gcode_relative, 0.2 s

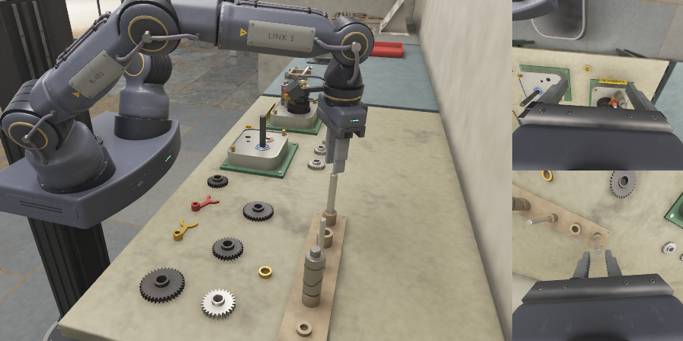R 631 -99 1002, 0 1 -100, -49 87 1, 28. L 283 377 1068, 0 0 -100, 0 100 0, 110. Base. Camera 679 -784 1358, -25 84 -49, 96 29 0

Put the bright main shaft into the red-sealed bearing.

T1 G91 G1 X0.3 Y0.7 Z-13.2
T2 G91 G1 X-0.3 Y0.2 Z0.0
